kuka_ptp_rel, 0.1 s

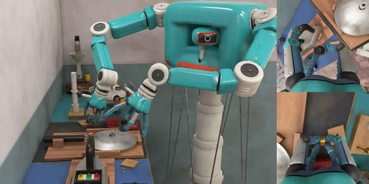R joints 65 45 -93 91 53 -74 -126, 482 -298 50, 22 -34 -91, -94 -34 -10, 16, tips 0 -15 122, 14 0 123, 0 15 122, -14 0 123. L joints 54 24 -48 76 -131 65 -77, 594 67 156, 41 -34 -85, -61 -79 2, 21, tips 0 16 123, 75 0 122, 0 -19 122, -75 0 122. Torso joints 551. Base. Camera 1342 927 617, -66 -70 -29, -73 69 0

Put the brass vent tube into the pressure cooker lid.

R: PTP_REL {A1 -0.65, A2 0.96, A3 0.70, A4 1.39, A5 -1.62, A6 0.05, A7 3.97}
R: GRIP(1.3)
L: GRIP(7.0)
